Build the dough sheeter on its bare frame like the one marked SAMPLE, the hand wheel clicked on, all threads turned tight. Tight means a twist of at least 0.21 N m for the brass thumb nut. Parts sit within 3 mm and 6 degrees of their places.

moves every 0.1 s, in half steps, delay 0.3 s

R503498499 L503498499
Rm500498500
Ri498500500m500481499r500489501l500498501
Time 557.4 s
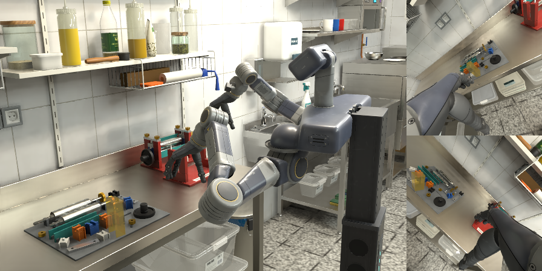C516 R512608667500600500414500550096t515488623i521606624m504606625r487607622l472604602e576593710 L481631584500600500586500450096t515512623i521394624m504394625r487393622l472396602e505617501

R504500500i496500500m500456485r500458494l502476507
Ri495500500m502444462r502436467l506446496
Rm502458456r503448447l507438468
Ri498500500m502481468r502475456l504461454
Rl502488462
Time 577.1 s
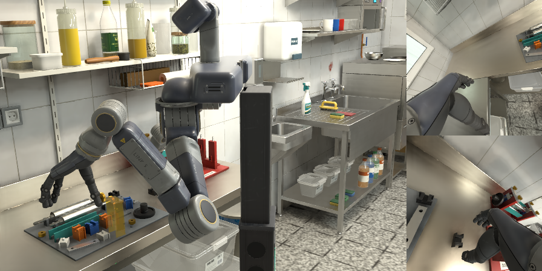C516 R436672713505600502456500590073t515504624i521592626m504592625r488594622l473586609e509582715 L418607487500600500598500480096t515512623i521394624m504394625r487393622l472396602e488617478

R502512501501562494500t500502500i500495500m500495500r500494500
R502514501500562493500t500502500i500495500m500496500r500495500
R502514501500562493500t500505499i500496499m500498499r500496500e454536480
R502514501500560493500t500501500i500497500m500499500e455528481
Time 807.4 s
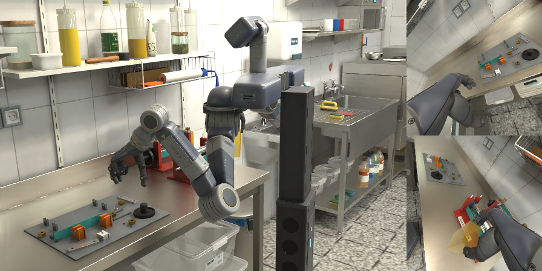C516 R535638760496599489400496500053t516512625i524580625m506580625r490543556l478542551e599639725 L439623559501600500590499456078t515500624i523407626m506407625r490460566l478461560e505632532

R501522593497538501500e475504520
R496526595497538501500e469504526
R488530597497536501500e462504526
R476534597499536502500e455504529
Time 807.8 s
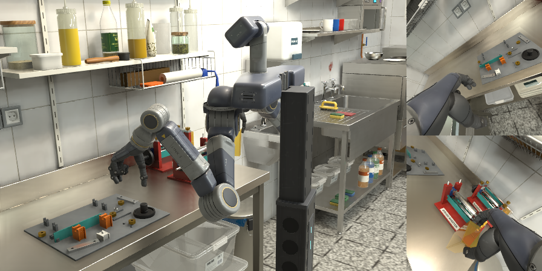C516 R537642779493599487404497528053t516512625i524580625m506580625r490543556l478542551e598637727 L439623559501600500590500456078t515500624i523407626m506407625r490460566l478461560e505632533

R463536592498534503500
R451540585498530503500
R440538571499524502500
R433530535502514501500
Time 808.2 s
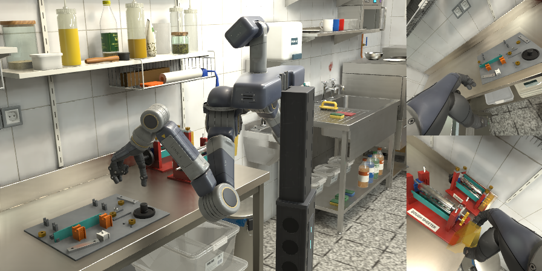C516 R534649800488598486415497553053t515512624i524580625m506580625r490543556l478542551e590638734 L439623559501600500590500456078t515500624i523407626m506407625r490460566l478461560e505632532

R433520500
R448510474
R466500464
R483496474
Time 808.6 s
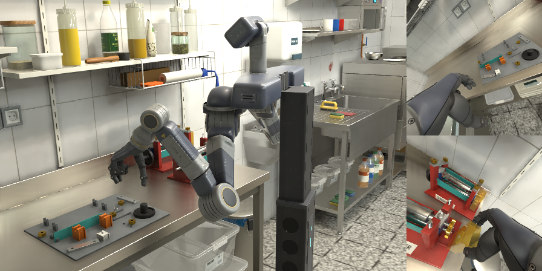C516 R521657812485598486424497564053t515512624i524580625m506580625r490543556l478542551e582637740 L438623560501600500590499456078t515500624i523407626m506407625r490460566l478461560e505632532

hold
hold
hold
R497500498497500498500t505523496m500488498
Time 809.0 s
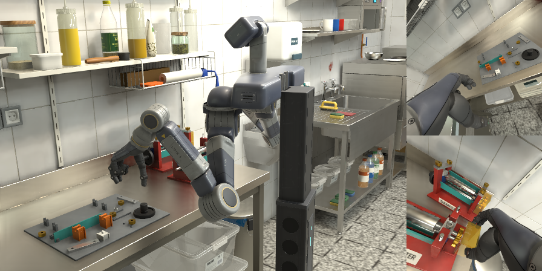C516 R515658807485598488424496565053t513512624i523579625m506580625r490543556l478542551e579640738 L439623559501600500590500456078t515500624i523407626m506407625r490460566l478461560e505632532

R496498502495498497500e501484514
R496498502493496500500
R496498500491498504500
R495500497490498506500
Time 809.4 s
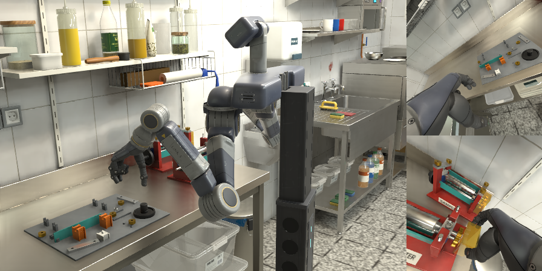C516 R515658808486598487424498565053t513512624i523579625m506580625r490543556l478542551e579640738 L439623560501600500590499456078t515500624i523407626m506407625r490460566l478461560e505632532

R496500495489498507500
R495500493489500507500t506523496
R495500493491500508500
R495502493488498509500
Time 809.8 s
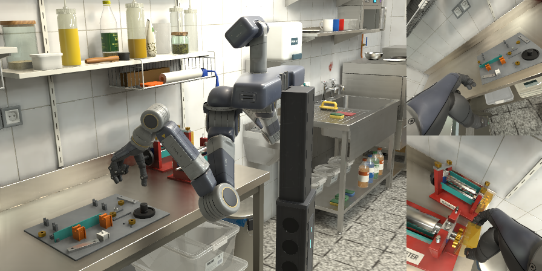C516 R514658809484597481423500564053t513512624i523579625m506580625r490543556l478542551e578637741 L439623560501600500590499456078t515500624i523407626m506407625r490460566l478461560e505632532

R494502490488498509500
R494502490489500507500
R494502490489500507500
R494504490491498508500
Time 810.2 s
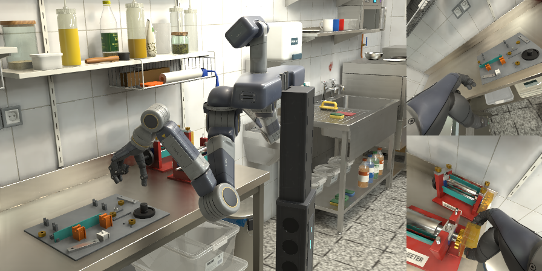C516 R514658808479594474423500564053t514512624i523579625m506579625r490543556l478542551e578636741 L439623560501600500590500456078t515500624i523407626m506407625r490460566l478461560e505632532

R494504490492498507500
hold
hold
R504496505
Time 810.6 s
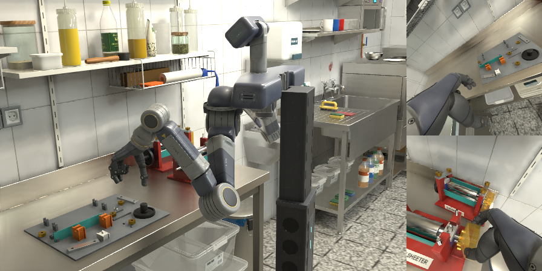C516 R513658808474591468423500564053t514512624i523579625m506579624r490543556l478542551e577636742 L439623560501600500590500456078t515500624i523407626m506407625r490460566l478461560e505632532

R519490516t506523497m500489499
R537480501498492503500
R553472477498484503500
R553472457496476502500t501524497
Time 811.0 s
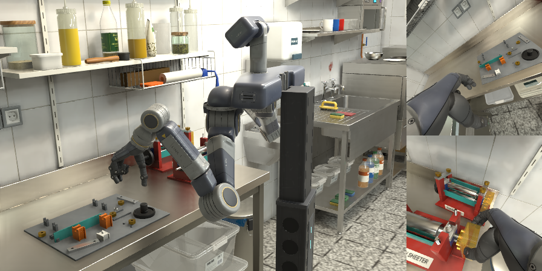C516 R514658809474590467423501564053t516512624i523579625m506579625r490543556l478542551e577636743 L439623560501600500590499456078t515500624i523407626m506407625r490460566l478461560e505632532

R546476446494472503500e526496492
R533484438494468503500e523498492
R526488436494464503500t500524496
R519492435494464503500
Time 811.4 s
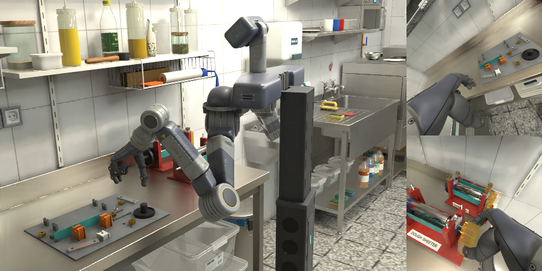C516 R524653803477589461415501553053t518512624i524579625m506579626r490543556l478542551e580634743 L439623559501600500590499456078t515500624i523407626m506407625r490460566l478461560e505632532

R516494437495464501500
R513496438495464501500t500523496
R510496439493466500500e509498496
R507498440493466500500e520490498
